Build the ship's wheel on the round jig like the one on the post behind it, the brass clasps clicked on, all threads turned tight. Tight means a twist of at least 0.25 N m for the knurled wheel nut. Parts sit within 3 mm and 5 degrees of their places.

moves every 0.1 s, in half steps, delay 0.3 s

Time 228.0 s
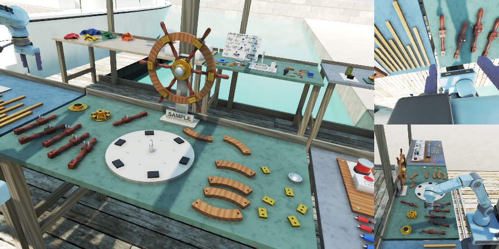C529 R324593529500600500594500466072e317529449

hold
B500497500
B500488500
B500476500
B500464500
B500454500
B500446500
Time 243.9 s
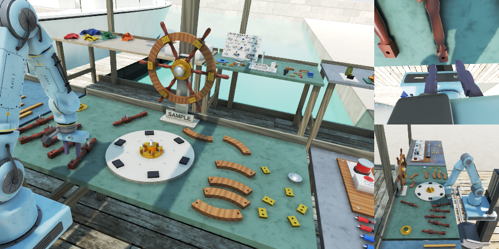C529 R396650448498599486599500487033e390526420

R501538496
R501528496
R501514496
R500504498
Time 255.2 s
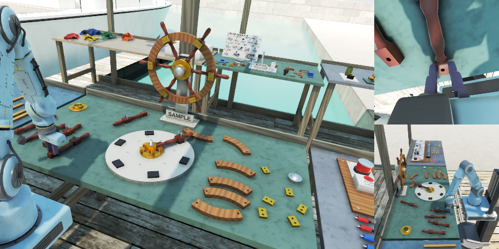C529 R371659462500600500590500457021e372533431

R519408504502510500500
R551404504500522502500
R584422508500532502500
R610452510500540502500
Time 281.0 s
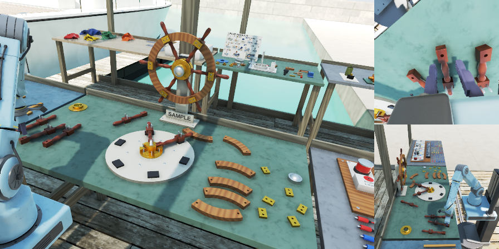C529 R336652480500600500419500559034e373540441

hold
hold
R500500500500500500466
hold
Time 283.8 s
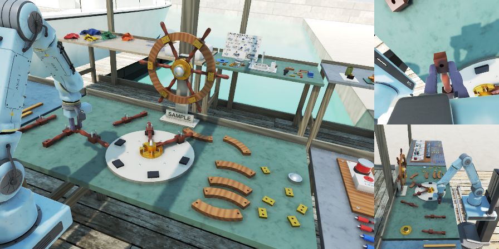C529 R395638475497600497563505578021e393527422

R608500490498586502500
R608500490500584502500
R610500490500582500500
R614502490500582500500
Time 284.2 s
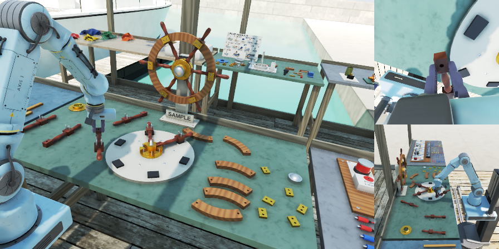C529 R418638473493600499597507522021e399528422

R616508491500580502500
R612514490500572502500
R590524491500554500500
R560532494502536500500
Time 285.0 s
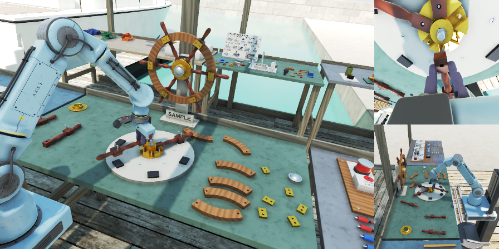C529 R461643470494600507566509425021e416538430

hold
hold
hold
R500498500496502502500
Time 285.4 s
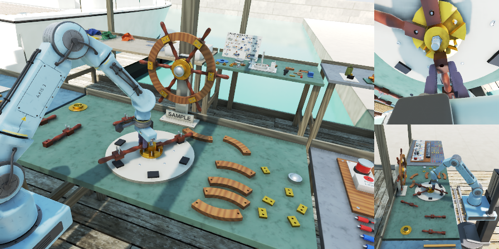C529 R463647470494600508564510424021e418540431

R498500500495502505500
R498504500497502504500
R500508500
R500512500
R500514500
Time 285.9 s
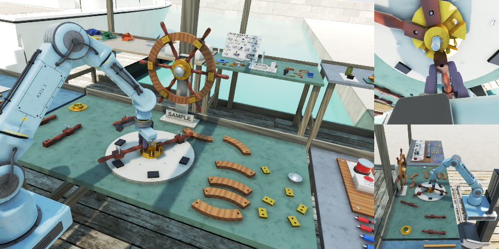C529 R462647470493600506564509423021e418540432

R502516500
R502516500498500500500
R498514500491500493500
R498512502484500488500
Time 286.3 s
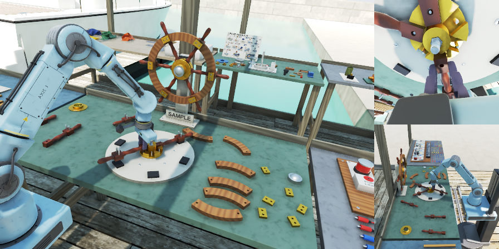C529 R462649470492600505563509423021e419542433

R498508502489500491500
R500502502496500497500
hold
hold
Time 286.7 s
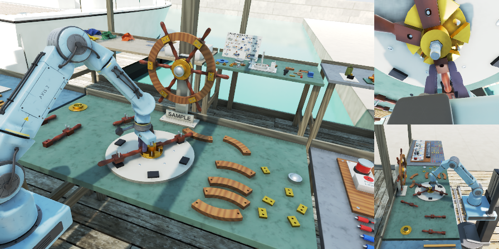C529 R462653470496600499563502423021e417544437

R500506500
R500512498
R500510498
R500504498500500500510
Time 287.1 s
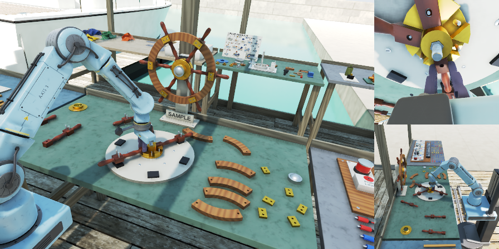C529 R462653470498600497563499423021e416545438

R500504500500500500509
hold
hold
hold
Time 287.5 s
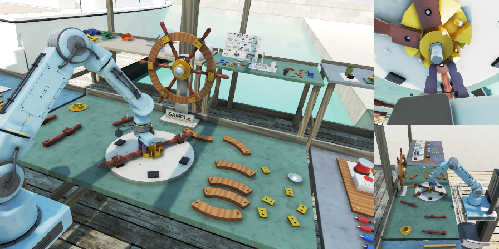C529 R462654470498600498563499423021e416545439

hold
R500500502
R496494502
R492480503
R480468503500498500500
R438468508500494500500
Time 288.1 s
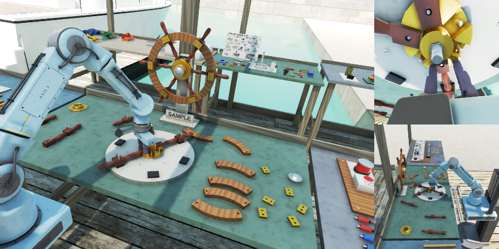C529 R462654470498600498563499423030e416545439

R393476514500488500504
R367486517500484498500
R367494515502482498500
R367500515502482500500
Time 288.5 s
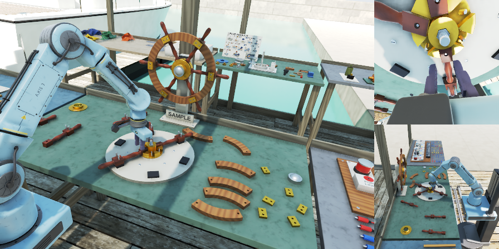C529 R456649471498600498565499424030e411541437

R365500513500480500500
R367500515500480500500e424488491
R365500515500480500500
R367500515500480500500
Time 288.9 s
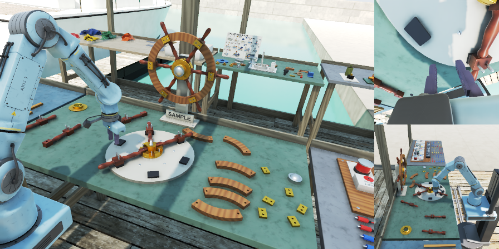C529 R427647474500600499574499433034e394534433

R367500515502480502500
R367500515502482502500
R371502514500482500500
R377504516500484500500
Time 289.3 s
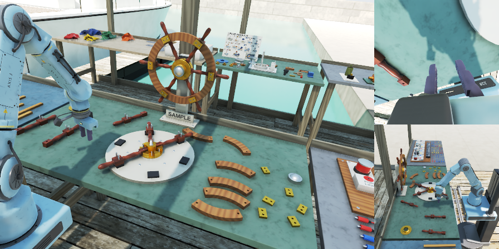C529 R397647477501600499584499445034e378532431

R393506514502488500500
R422510508502490500500
R452512506
R478510503
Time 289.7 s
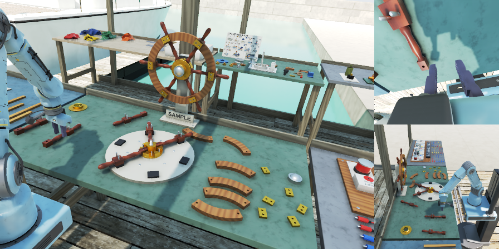C529 R369648480501600500590499457034e364533429

R492508501
hold
hold
hold
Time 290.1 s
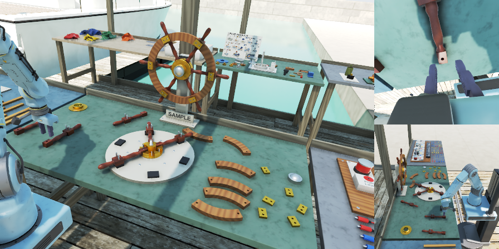C529 R357650481501600500592499461034e358535430

R500512500500498500500
R502528498
R502538498
R502538498
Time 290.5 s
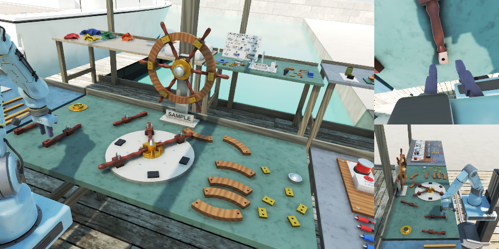C529 R357650481501600500592500461034e358535430

R502528500
R502514500
hold
hold
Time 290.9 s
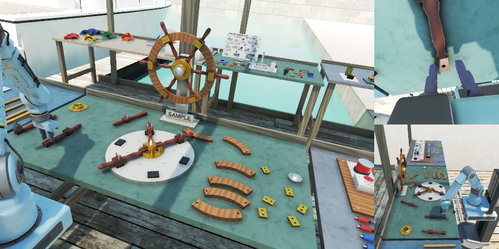C529 R357657481501600500592500461034e357539435

R500500500500500500466
hold
hold
hold
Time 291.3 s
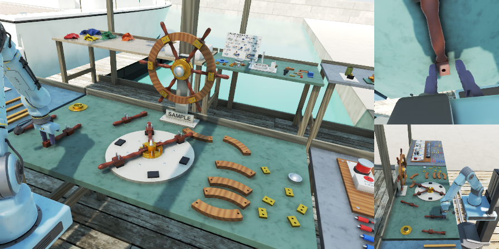C529 R357659481501600500592500462034e357540436

hold
hold
hold
hold
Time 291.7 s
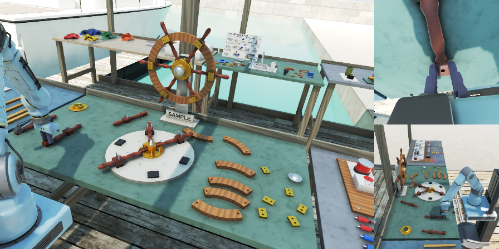C529 R357659481501600500592500462021e357540436

R500488500
R500470500
R506436499500502500500
R518410498500508500500
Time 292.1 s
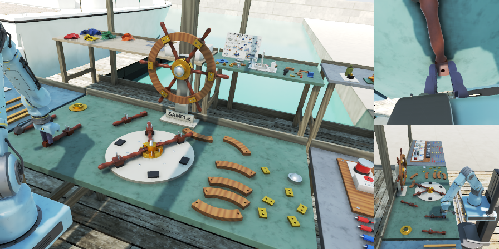C529 R357659480501600500592500461021e357540436

R550406496500520502500
R582422496500530502500
R610450494500538502500
R622476491502540502500e543488490
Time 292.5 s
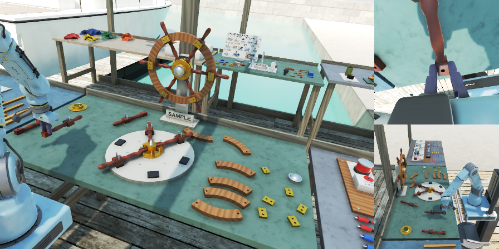C529 R360644480500600500590500457021e360533428

R626494492502542502500
R630498492502544502500
R630500492502546502500
R626500492502548500500
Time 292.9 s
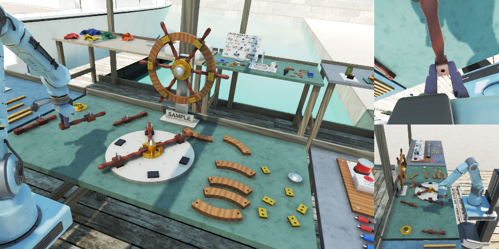C529 R384635479499600501575502434021e370527421

R626500492502548500500
R628500492504548499500
R626500492504548499500
R626500492502548500500
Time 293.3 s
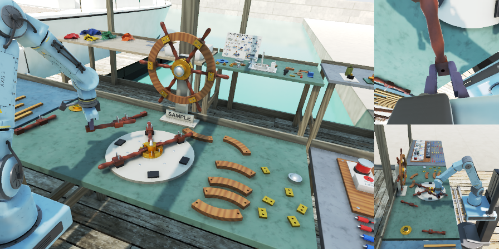C529 R412635478498600503547504412021e380528425

R628500492502546500500
R630500492504546499500e555532533
R628500492504542499500
R628502492504540499500
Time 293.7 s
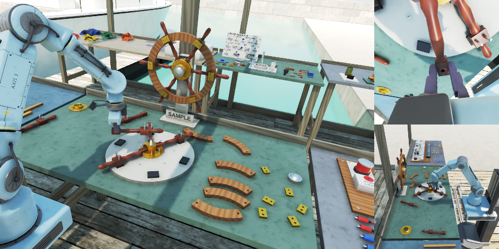C529 R440635476499600506512506401021e391532430

R626512490504538498500
R618526491502534498500
R580542496502522498500
R538550497502510500500
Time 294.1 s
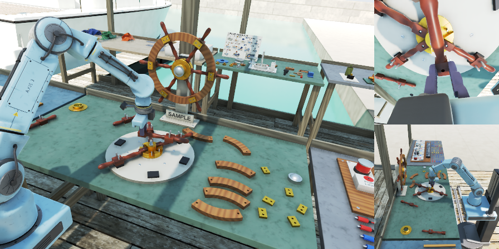C529 R468635475501600508480508402021e405540437

R510540499
R502528500
R500514500498500498500
R498506500
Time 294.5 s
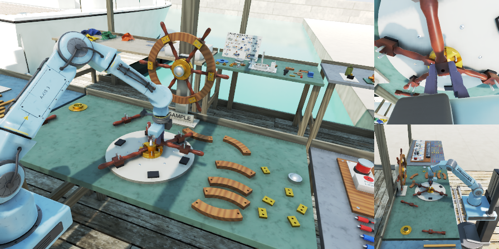C529 R483644474502600509466509406021e417550443

R498502502
hold
hold
hold
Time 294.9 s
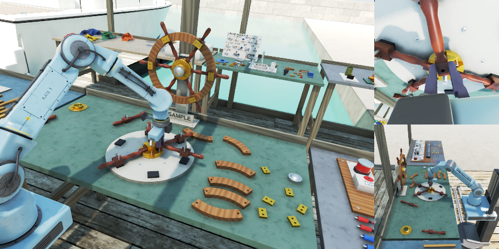C529 R483647474503600508466509406021e418552444

R500502498502500500500
R500504498
R500508500
R500514500
R500518498
R500516498498500502500
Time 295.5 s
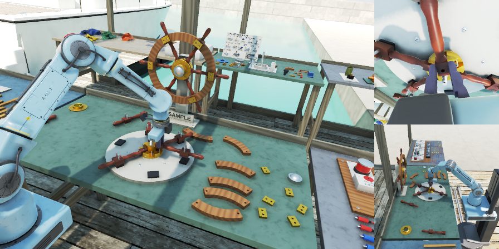C529 R483648474503600509466510406021e419551444

R500514502491500505500
R500512502483500506500
R500508502486500504500
hold
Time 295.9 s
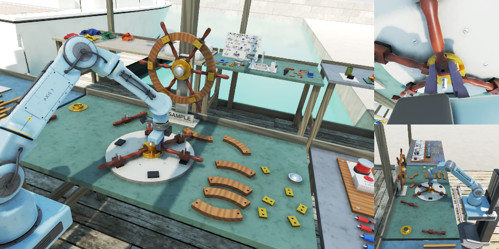C529 R483651474502600509466509406021e420553445

hold
hold
R500506500498500500500
R500512500
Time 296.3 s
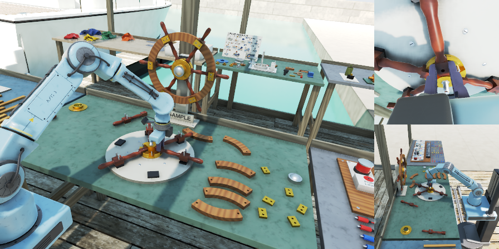C529 R483653474499600500466500406021e420558448

R500510502498500500500
R500506500500500500510
R500504500500500502509
hold
hold
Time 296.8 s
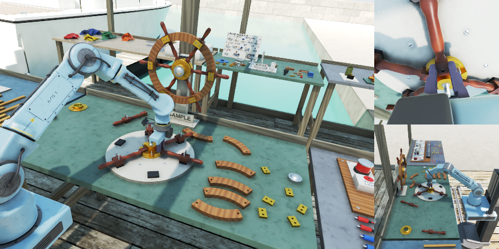C529 R483654474499600499466499406021e420559449

hold
hold
R500496502
R501492504
R502482502
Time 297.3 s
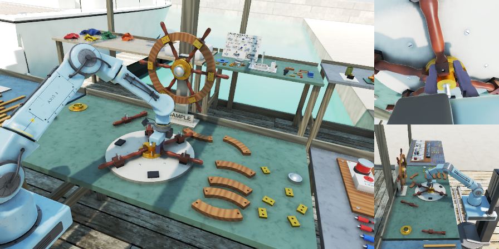C529 R483655474498600499466499406030e421559449

R500470500
R488450502
R470434506500496500504
R431446513500486500500
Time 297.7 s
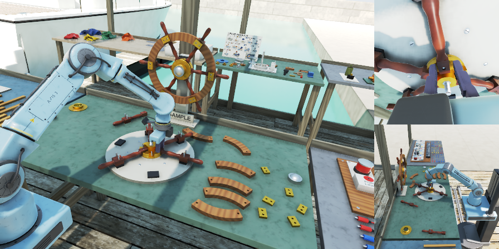C529 R483653474498600499466498406030e420558449

R394470520500478500500e418452490
R374490522500474500500e410458491
R370496523500472500500e415462485
R372500522500470500500
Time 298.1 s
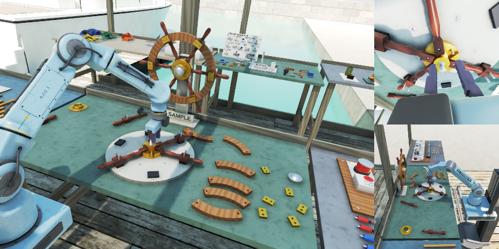C529 R476641476499600499470499404034e413550445

R372500522500468500500
R372500522500468500500
R374500522500468500500
R374500522500466500500
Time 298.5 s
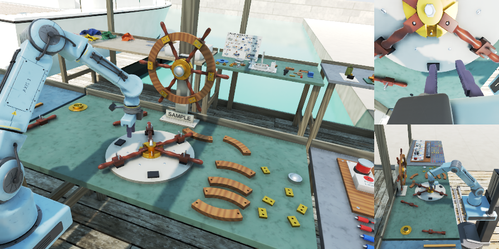C529 R448640480499600499491499400034e395541442

R370500523500464500500
R370500523500464500500
R374502522500466500500
R372500522500464500500
